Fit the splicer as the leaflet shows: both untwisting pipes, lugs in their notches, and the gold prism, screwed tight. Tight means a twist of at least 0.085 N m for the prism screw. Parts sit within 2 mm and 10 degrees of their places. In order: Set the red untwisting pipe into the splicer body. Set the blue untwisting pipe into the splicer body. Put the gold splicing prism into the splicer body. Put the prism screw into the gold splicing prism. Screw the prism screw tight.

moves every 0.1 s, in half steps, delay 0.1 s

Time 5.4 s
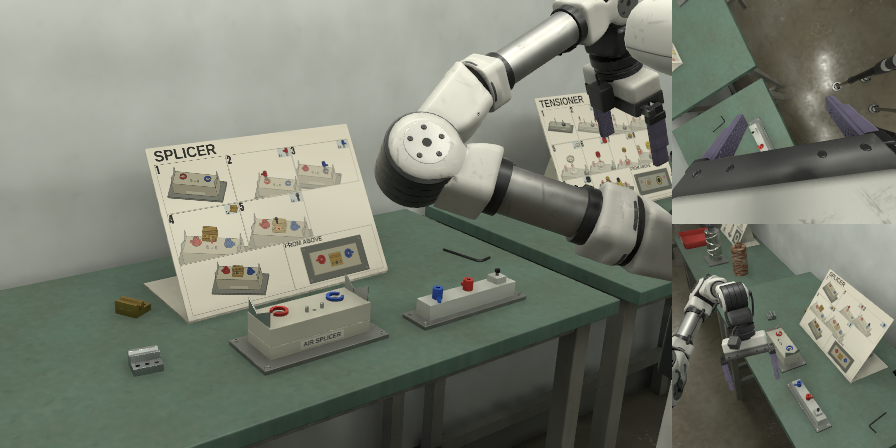C519 R612569537537590524533512406110e527559476

hold
B501502500
B504506500
B508513500
B512520500
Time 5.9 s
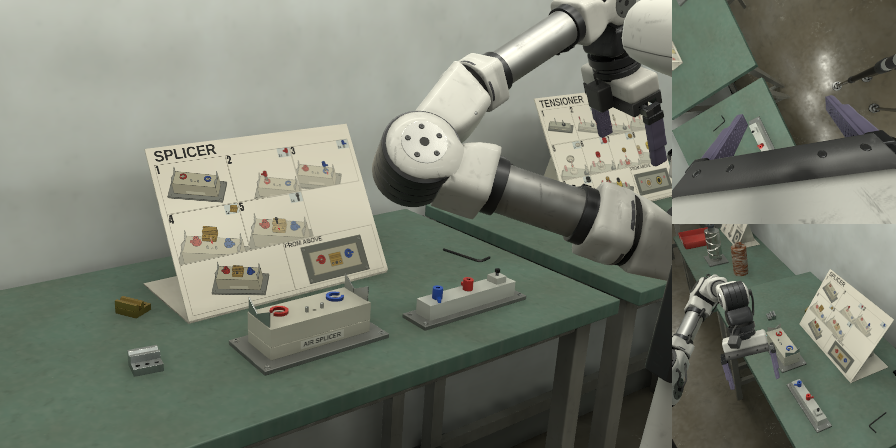C519 R610569537536590524533512406110e524559477

B515527500
B518532500
B521537500
B523540500
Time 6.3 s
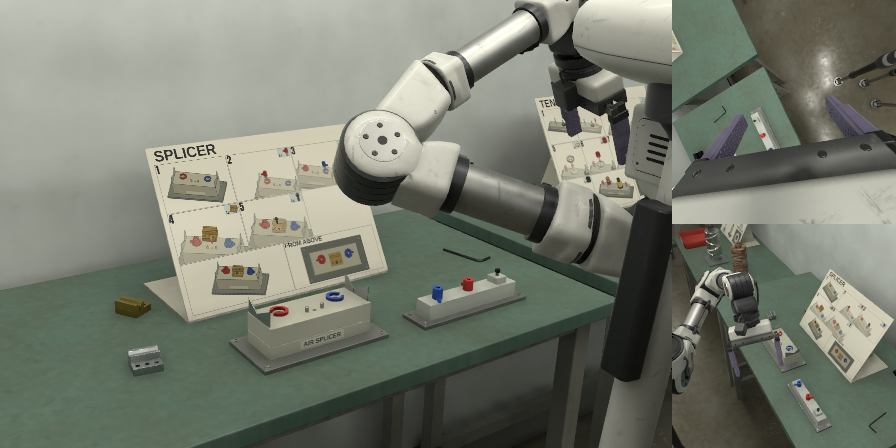C519 R598569538536590524533512406110e514559477

B524542500
B525543500
B525544500
B524543500
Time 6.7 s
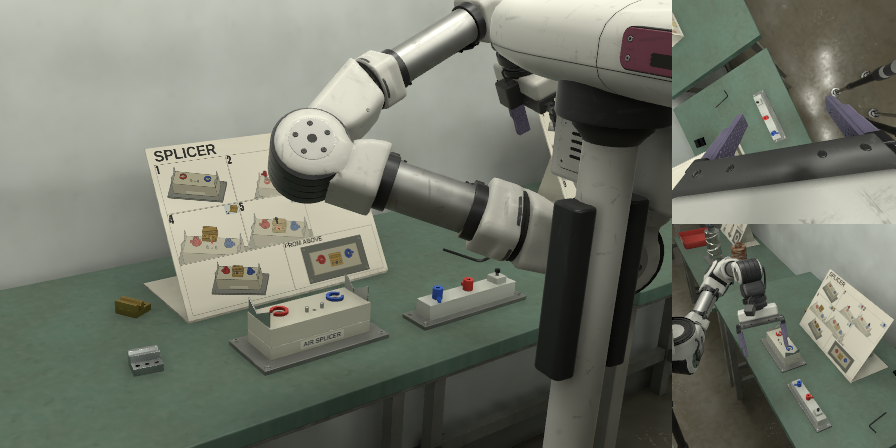C519 R575569539537590524533512406110e490559479

B523540500
B521536500
B519532500
B515527499
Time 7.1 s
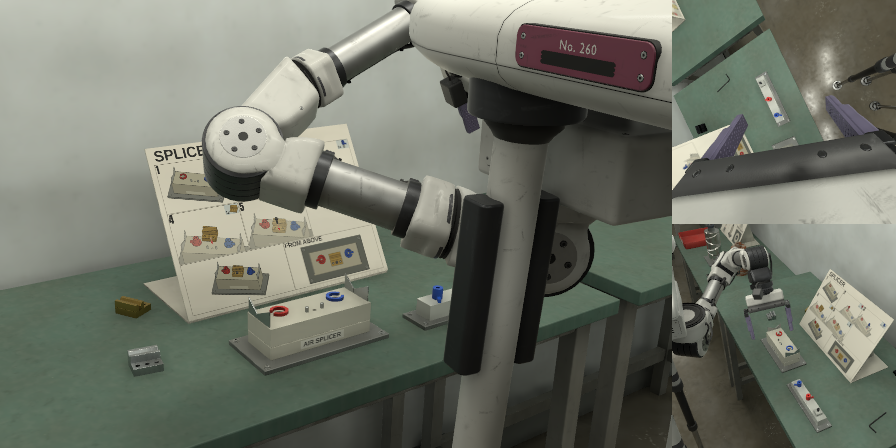C519 R557569540537590524533512406110e472559479

B512522500
B508515500
B505508500
hold
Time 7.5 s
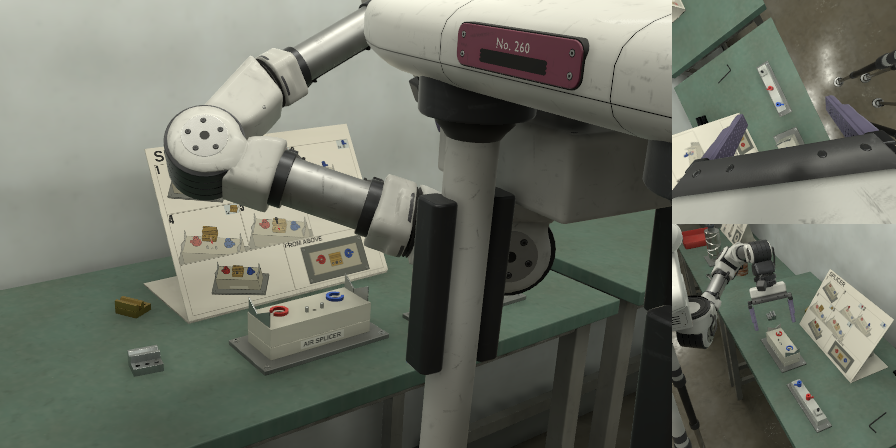C519 R550569540537590524533512406110e465559480

hold
hold
hold
hold
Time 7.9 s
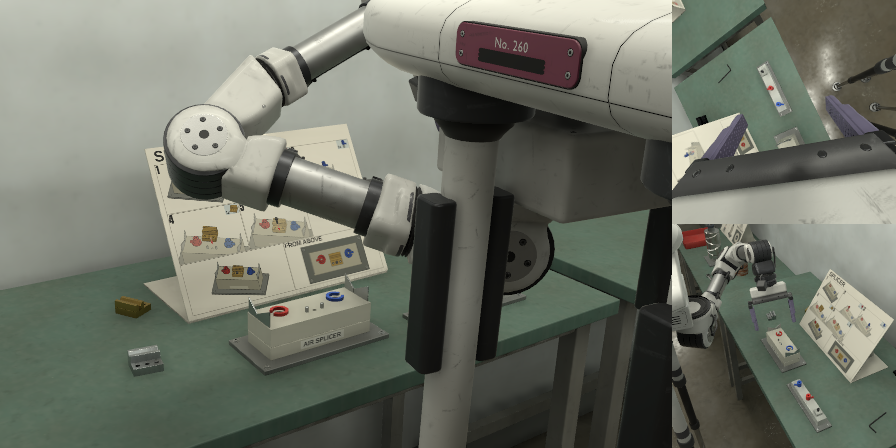C519 R550569541537590524533512406110e464559480

hold
R502500502500500500460
R504500513499496504460
R508500527499492506460
R517502551500484512500
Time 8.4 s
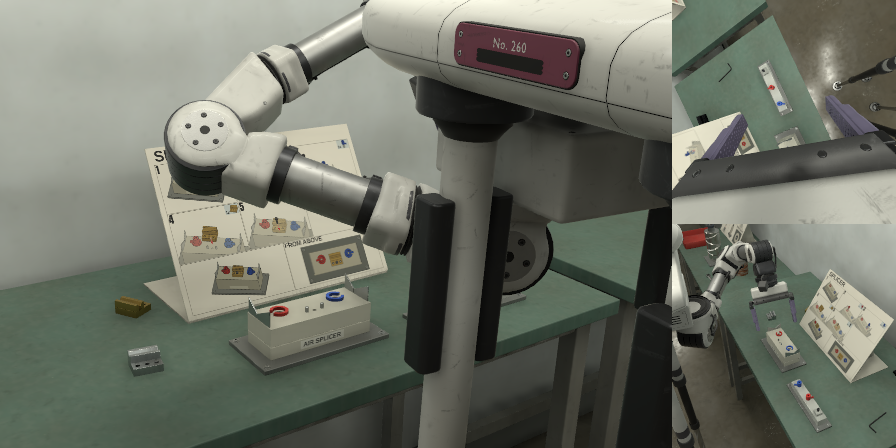C519 R550569542535590525534512407110e465558481

R522504572499478518460
R526516585499472520460e540440583
R526532585499468518460e537478607
R524558572499468510500e525516603
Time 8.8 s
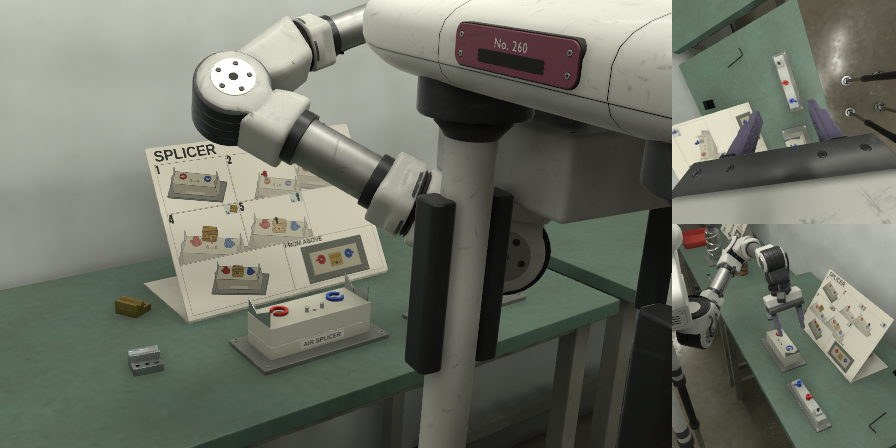C519 R555571557520594528547516413057e471545491

R518580557497468504500e515530577
R514602541496470499500e507532550
R511614532497470495500e503532533
R512620528495470493500
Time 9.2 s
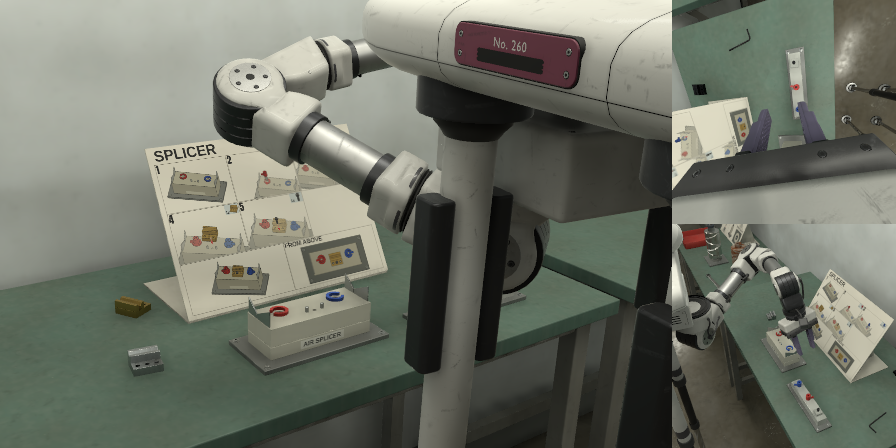C519 R558591568511595528567514427038e475551509

R510618526495470493500
R509614524493470493500
R509608520491470493500
R506592513489474492500
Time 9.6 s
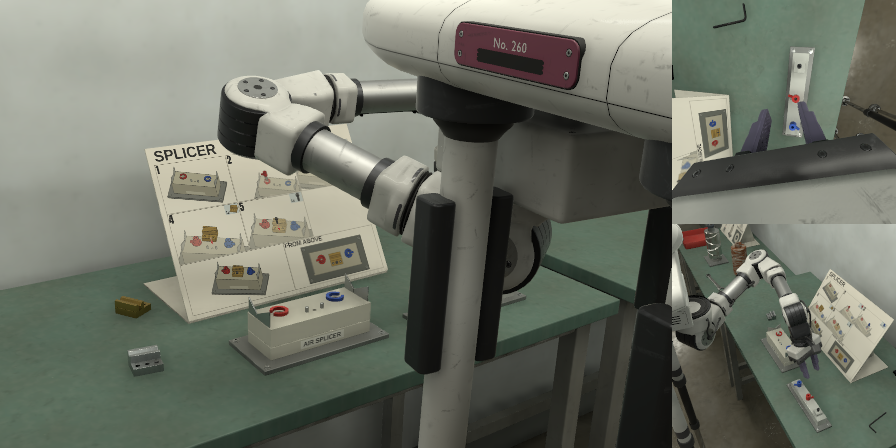C519 R560614573510596525581507442038e476557516

R505572507489478494500
R502546502488484496500
R500526500492490499500
R500512500496494499500
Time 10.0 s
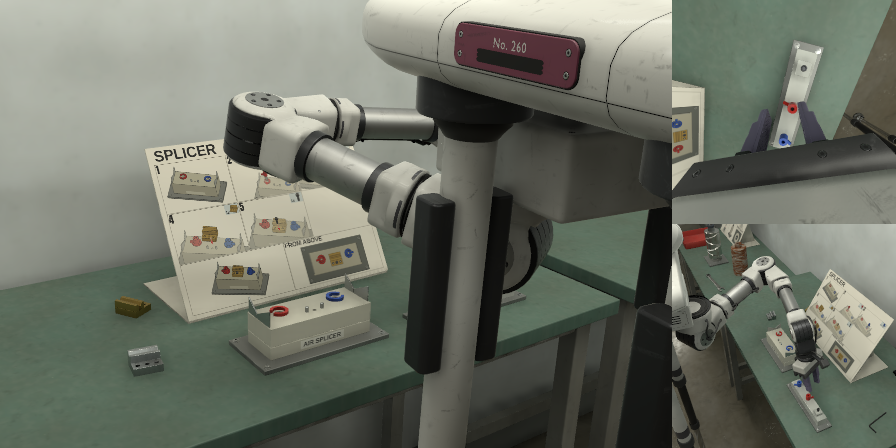C519 R561625574509598519588501452038e477561520

hold
hold
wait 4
R501508494
R501520490
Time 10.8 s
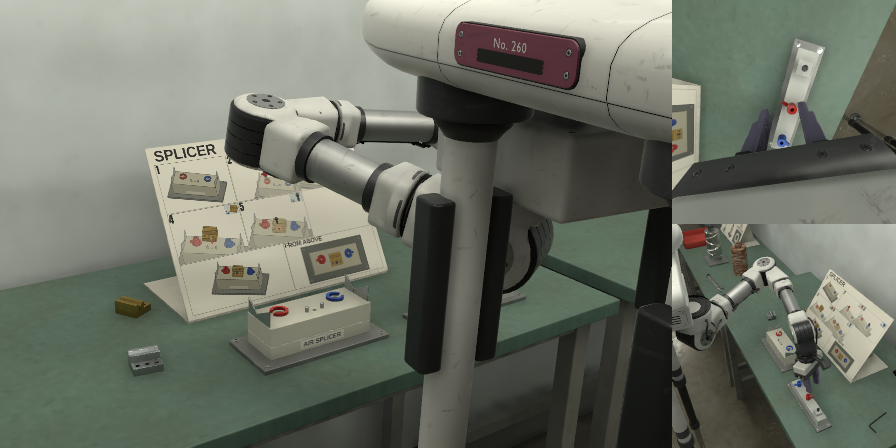C519 R561626574509598519588500453038e477562520

R504536484
R504546484
R504546488
R501540494
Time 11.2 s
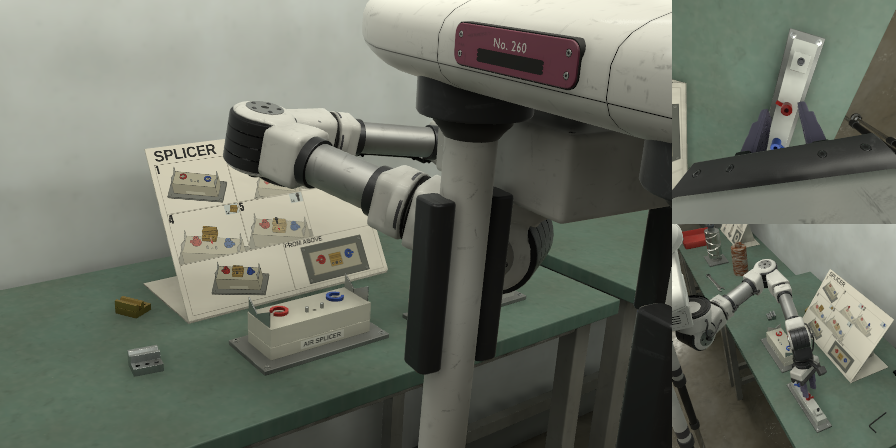C519 R562634571509598519588500453038e477565520

R500528498
R500516500
hold
hold
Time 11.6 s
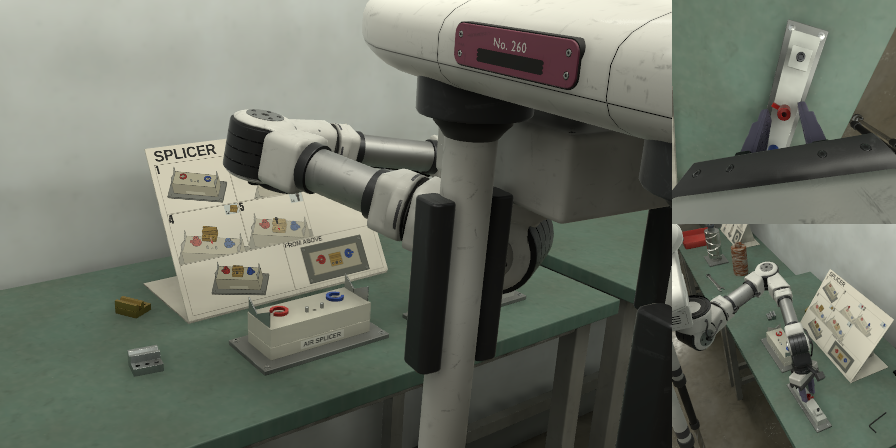C519 R562638571510598519588500453038e477567521

R500500500
hold
R500500500500502500462
hold
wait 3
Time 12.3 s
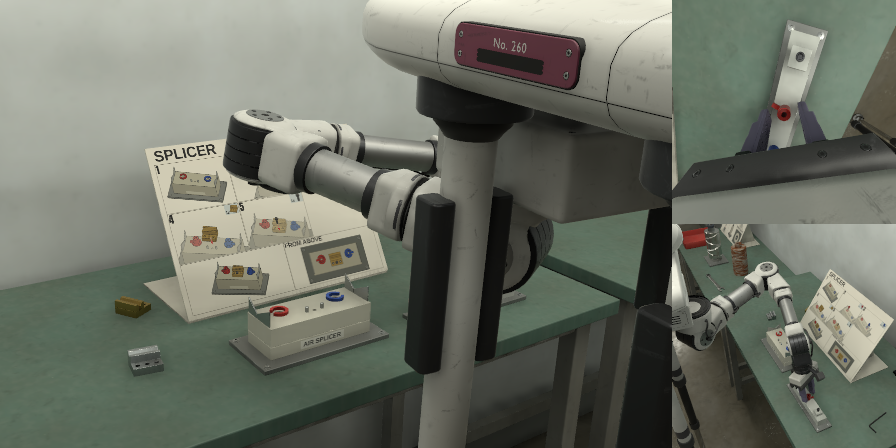C519 R562638571510598519588500452034e477567521

hold
hold
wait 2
R500492500
R500480500
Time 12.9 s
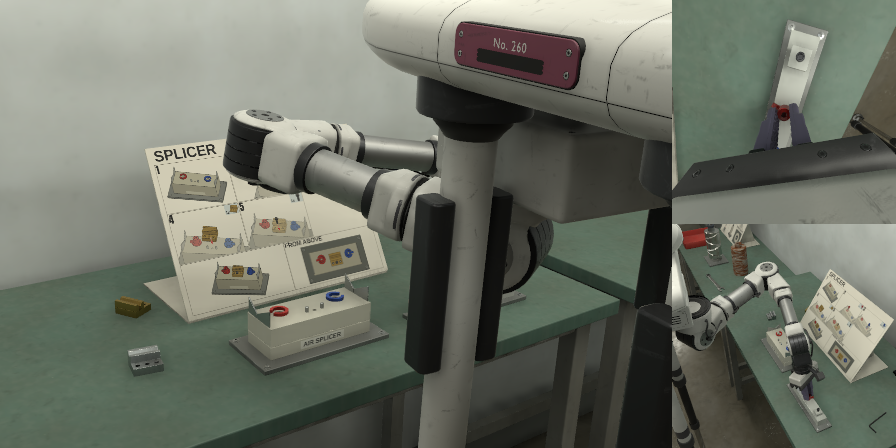C519 R562638571510598519588500452016e477567521

R500462500
R498446498498498500500
R487432494498490500500
R471426490496480499500
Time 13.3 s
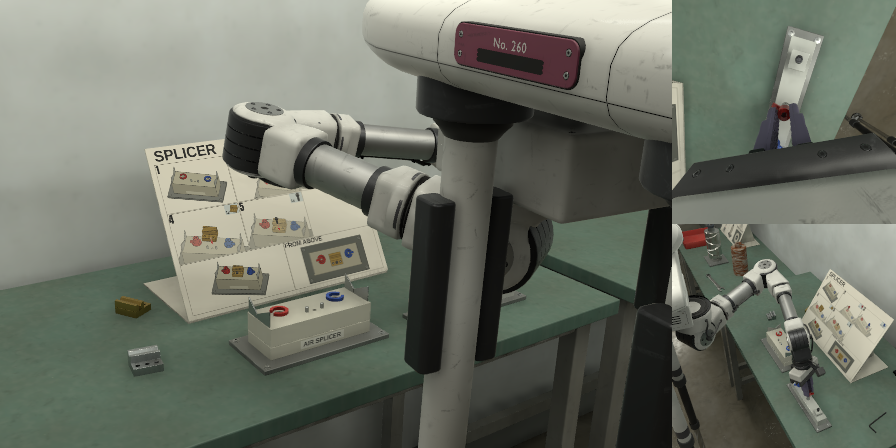C519 R562630571510598518588500453016e476562518

R446434482494468499500e476472444
R423448475494456499500
R399468469492446499500
R385482469492440501500
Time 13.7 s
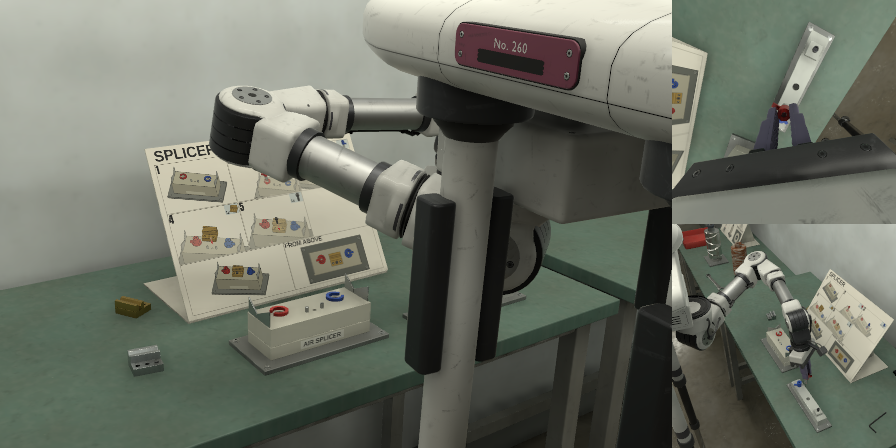C519 R552618567507598517596498472016e473557509

R377494468494438501500
R376500466495438503500
R377502460495438503500
R380500452495438503500
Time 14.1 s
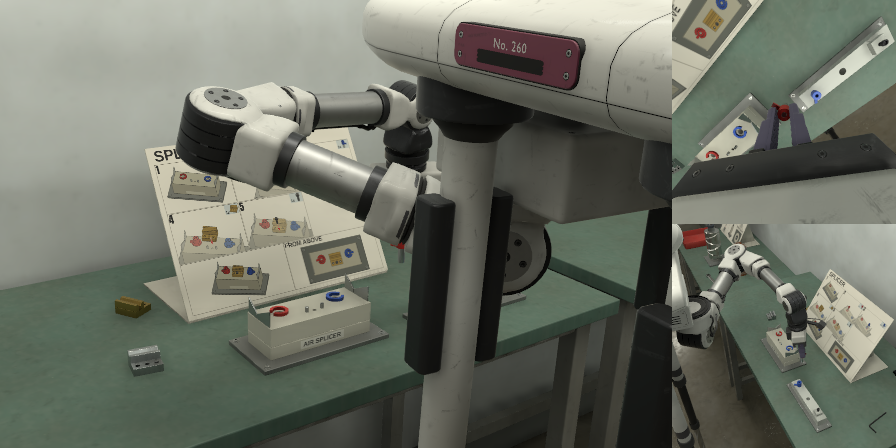C519 R525616560499599514598499520016e466554482

R385500441497438504500e498496391
R391500429499436504500
R396500422501436504500
R400500421501438506500
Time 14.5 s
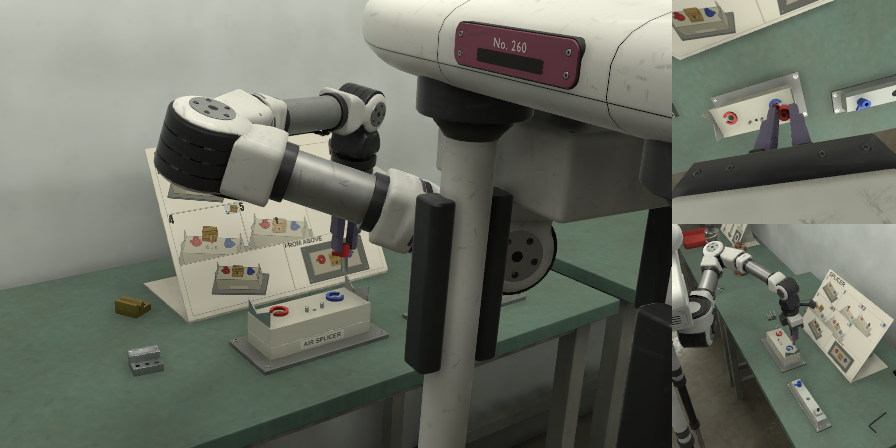C519 R505616549492599511583500556016e466554464

R411508428503438507500
R424516438503440507500
R446524456503444505500
R466526473503452505500
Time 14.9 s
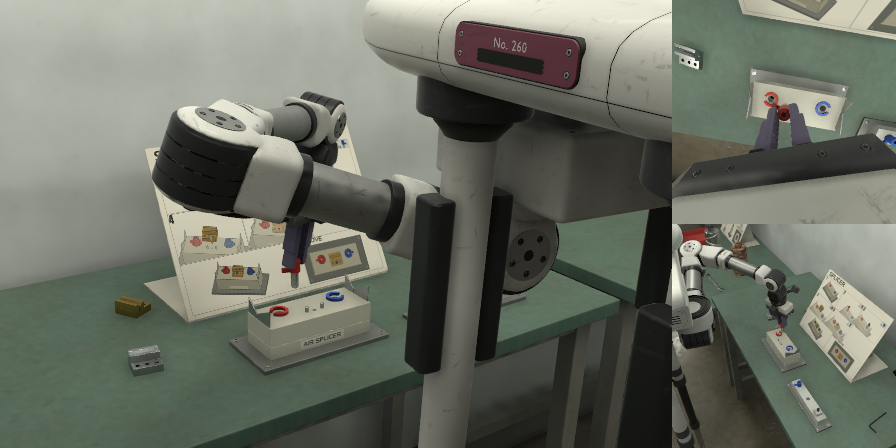C519 R485618533484598507547501588016e472552442

R484526487503466505500
R494520497503478505500
hold
hold
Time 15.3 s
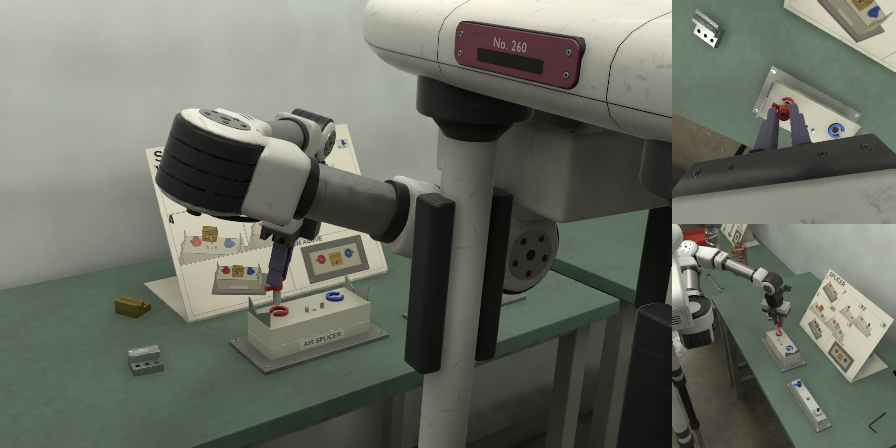C519 R482623531480598505527500596016e472552442

hold
R500500500
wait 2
R502502500
R504504501500502498500
R506508501
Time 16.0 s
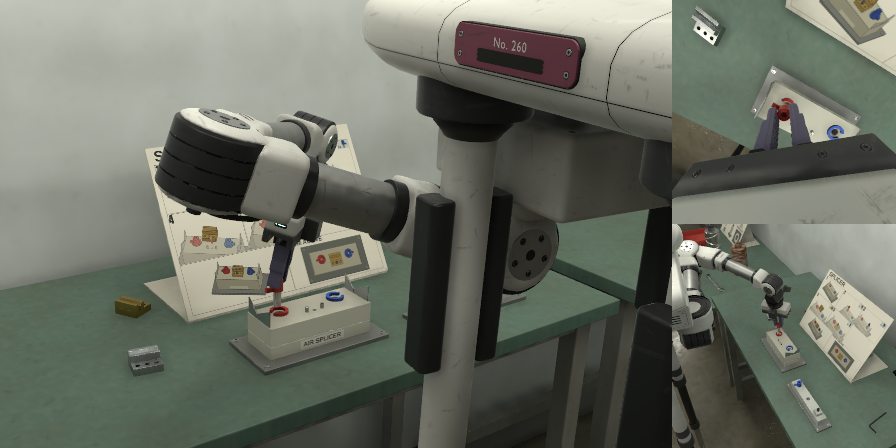C519 R482623531480598505526500597016e472552442

R502510500
R500512500
R500512500
R500512500
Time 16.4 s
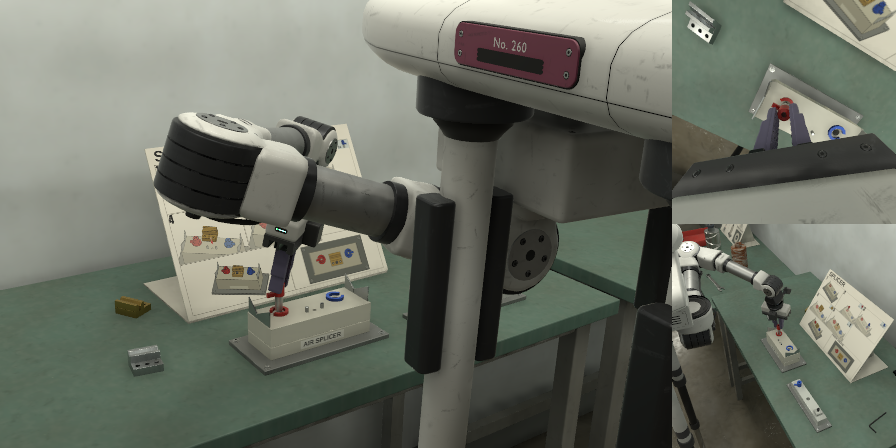C519 R482626531481598505527500596016e471553442

R500512500
R500512500
R500512500
R500512500
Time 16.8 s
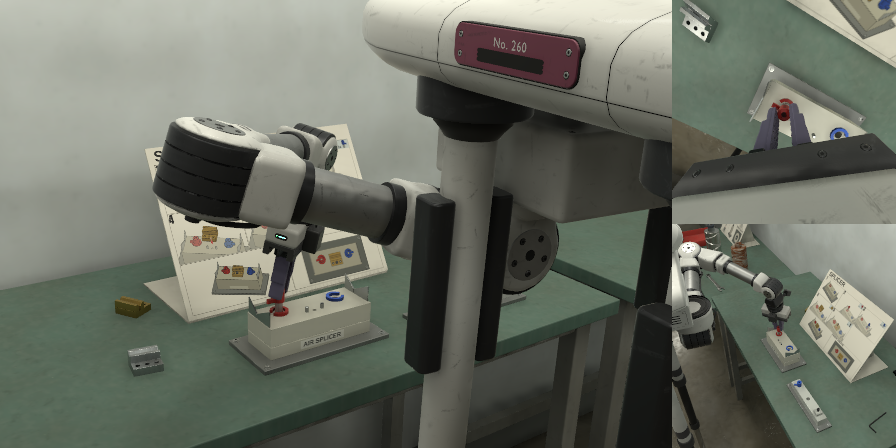C519 R483628531481598505527500596016e471554443

R500512500
R500512500
R500512500
R500512500
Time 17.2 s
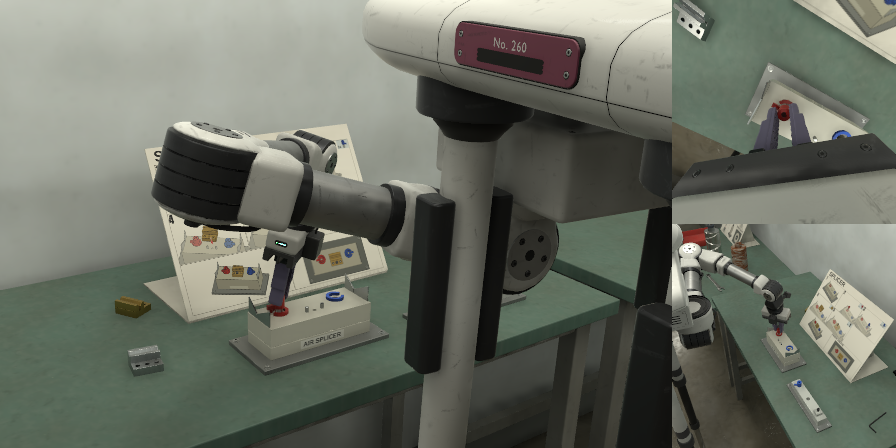C519 R483631531481598505527500596016e470555443

R500510500
R500508500
R500508500
R500506500
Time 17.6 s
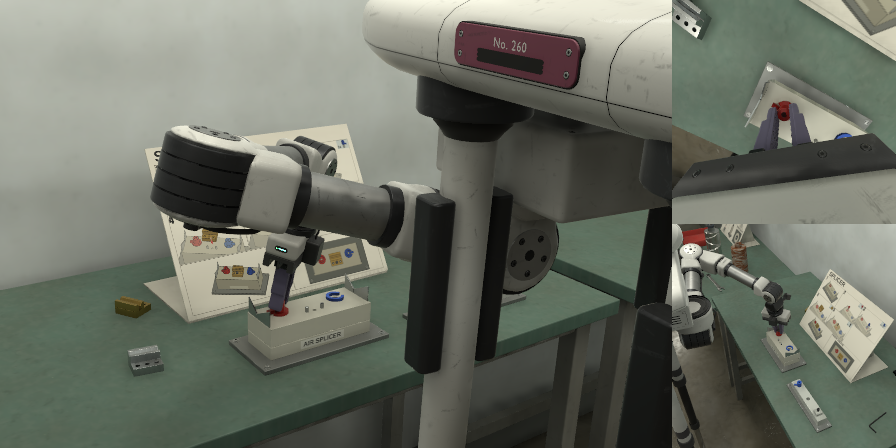C519 R483632531481598505526500596016e470556443

R500506500
hold
R500500500500500500500
hold
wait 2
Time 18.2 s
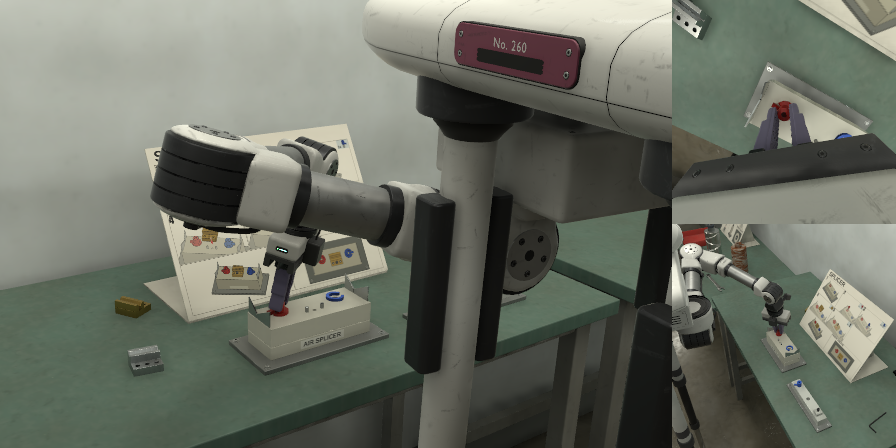C519 R483632531480598505526500596016e470556444

hold
hold
R500500500498500500517
hold
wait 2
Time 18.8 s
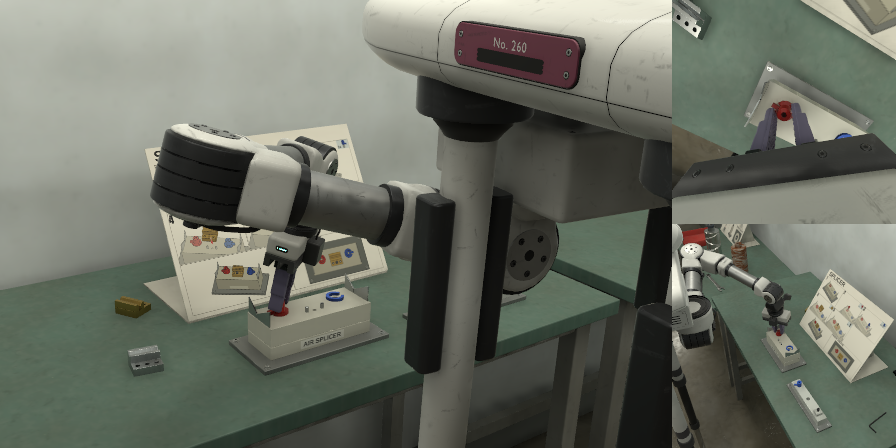C519 R483632531480598505527501596033e470556444

hold
R500492500
R502484500
R506468503502504500500
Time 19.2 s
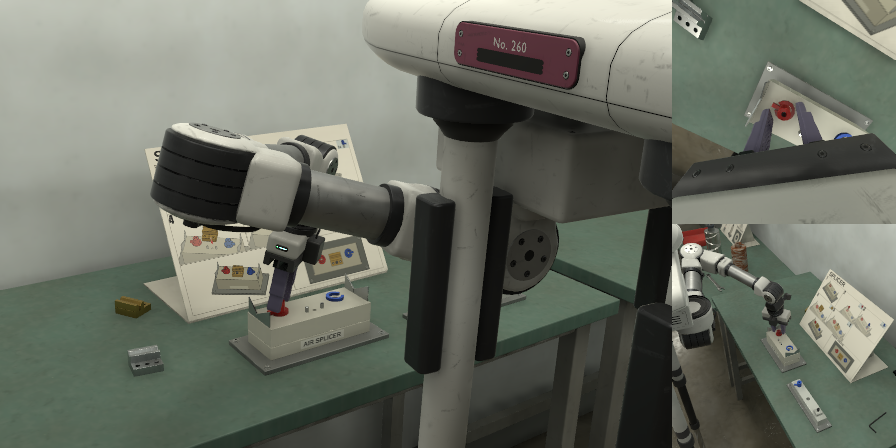C519 R483631531480598505527501596033e470555444

R511458508502508500500
R527456522504522501500
R547462539506536501500
R570476557510554503500
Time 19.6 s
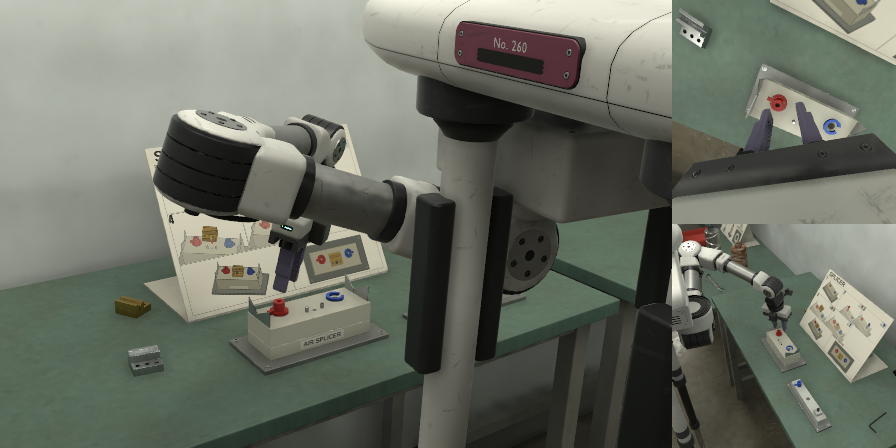C519 R488622535481598510540498592033e470552445

R587488569511566506500
R601496571511572510500
R607498568507574509500
R613500557501576510500
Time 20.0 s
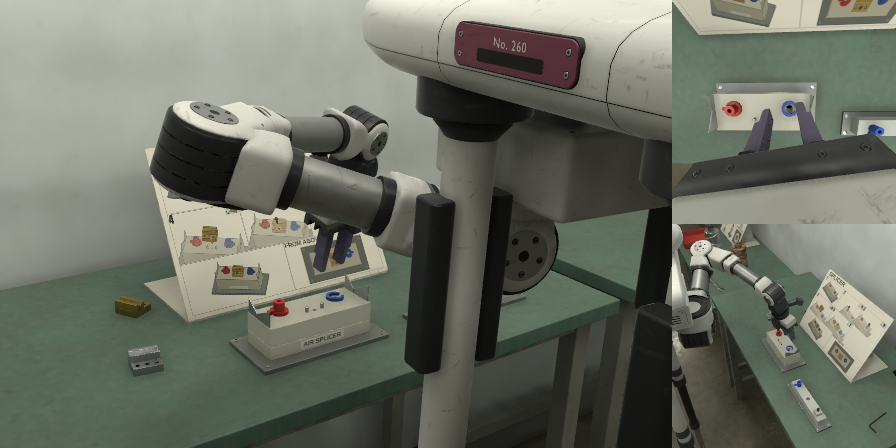C519 R507621549484595525578497562033e467553460

R616500549497576508500
R621502540493576507500
R620506534489574504500
R611518526485574504500
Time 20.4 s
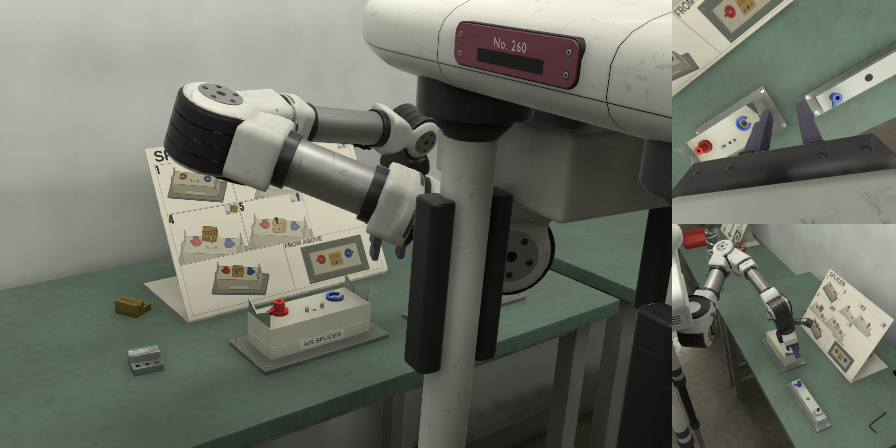C519 R528621557492596527598503519033e466552478

R596530524484574502500
R570540516484570500500
R545542511484560498500
R522536503488544496500
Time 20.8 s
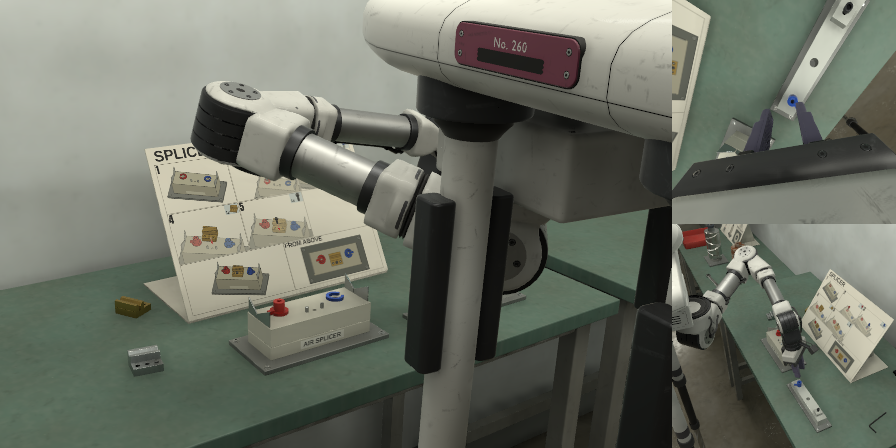C519 R546628561503599516594503465033e470556503

R508524499492528497500
R500512498496514497500
R500504500
hold
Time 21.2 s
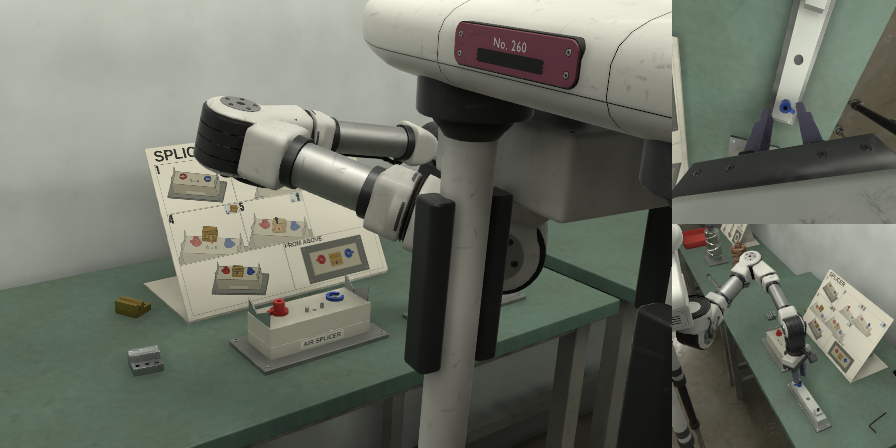C519 R547632561507599512588499453033e470560504

hold
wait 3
R500506500500500500505
R500516498
R502526498
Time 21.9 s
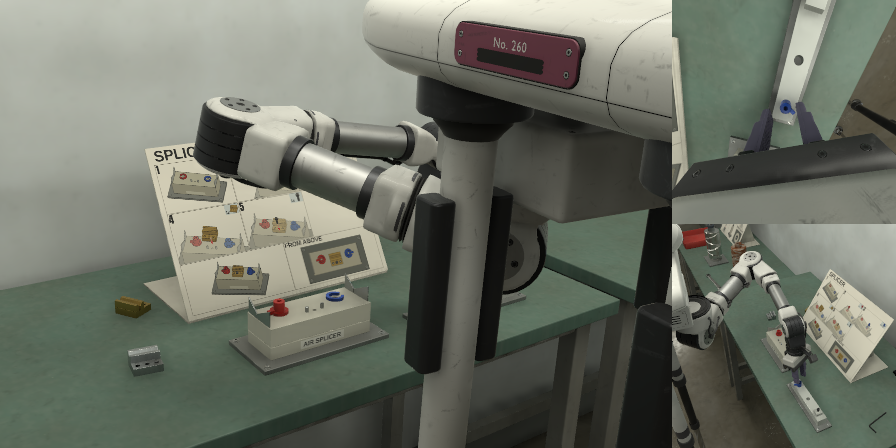C519 R547632561507599512588499453033e470561505

R502532498
R502526500
R500516500
R500506500502500502500
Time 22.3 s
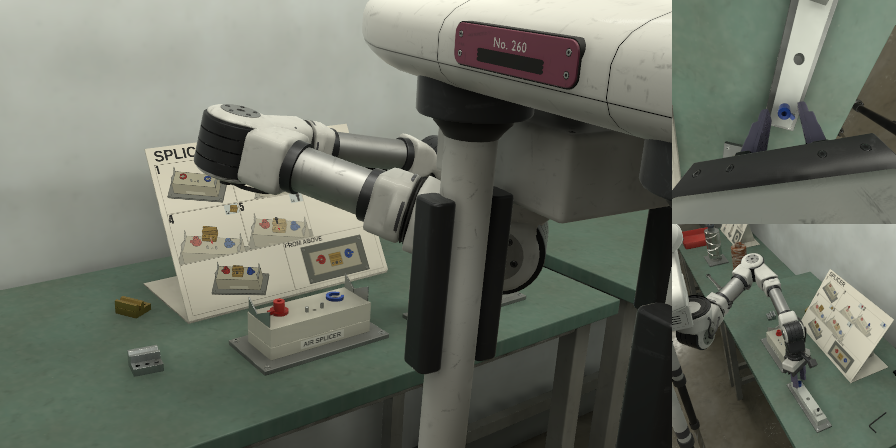C519 R548638561507599512588499453038e470563506

hold
hold
hold
R500500500500500500462
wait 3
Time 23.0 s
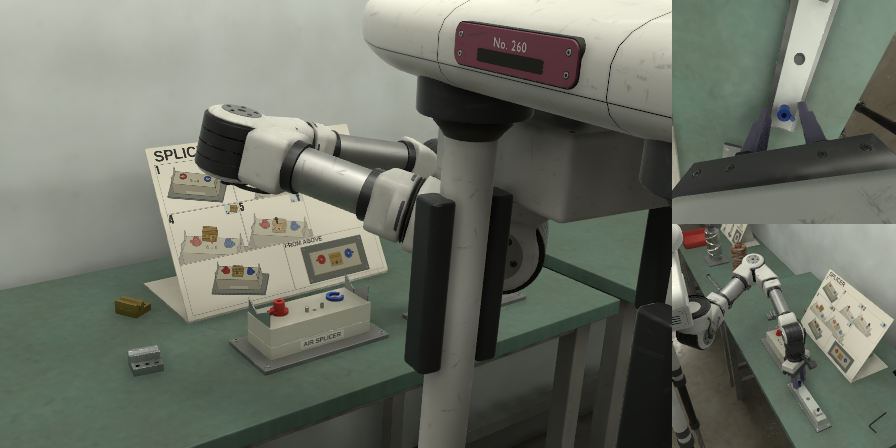C519 R548638561506599513588500453038e470563506

hold
hold
hold
hold
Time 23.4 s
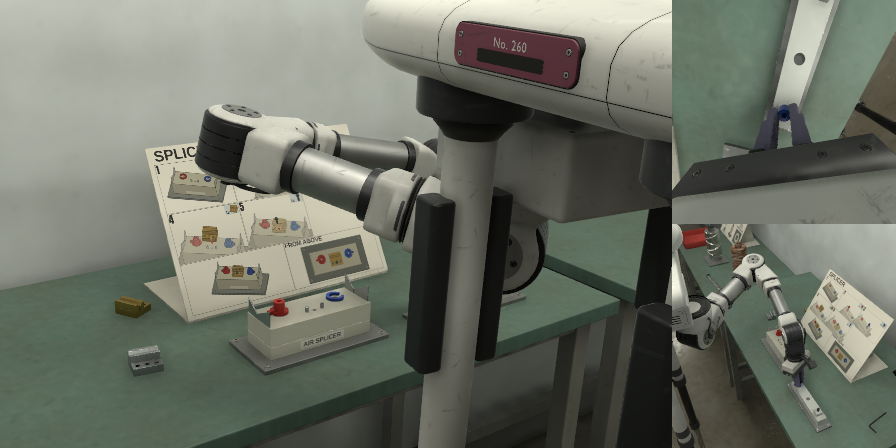C519 R548638561506599513588500453016e470563506

R500496500
R500488500
R500472500
R500456500
R494442499498494500500e496482483
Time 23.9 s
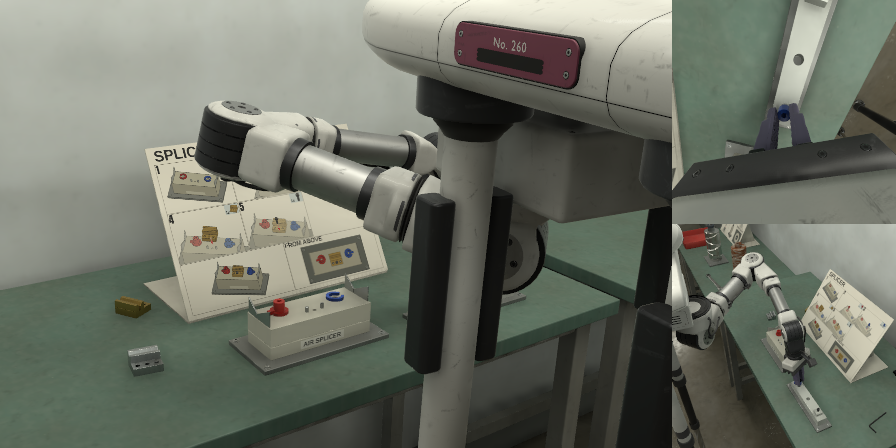C519 R548633561506599513588501453016e470560505

R488432496498484498500e500474476
R477434493496470497500e497468465
R461444488494452499500
R444458484492436499500
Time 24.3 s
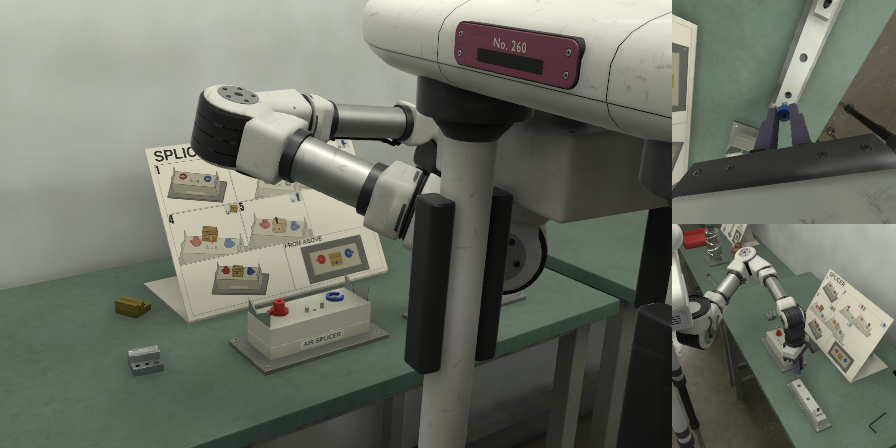C519 R544622560505599512594499466016e470556501

R430474482492424501500e488486442
R422488478494418501500e482510441
R418496478494416501500e487506439
R417500476496416501500e494486432
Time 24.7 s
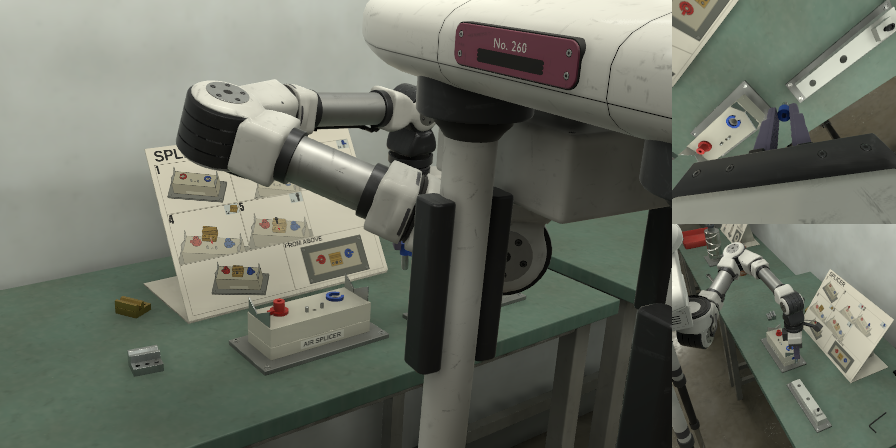C519 R528617556500600508596498527016e467553486

R417500472497416504500e495494435
R422500468499416506500e491512438
R426502467499416504500e497508441
R436508468499416506500e503488450
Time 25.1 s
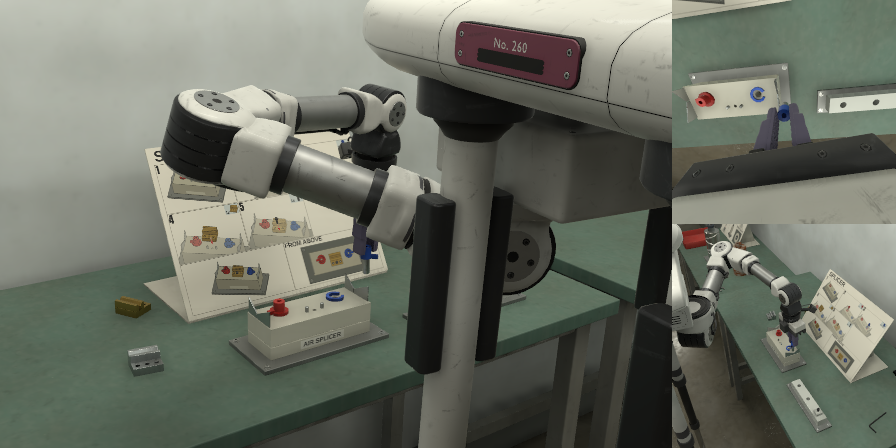C519 R512617549494600504565501576016e466554473

R449516474501416506500e507482467
R468522483503422507500e497512490
R483526491503430507500e493520505
R492526497503444507500
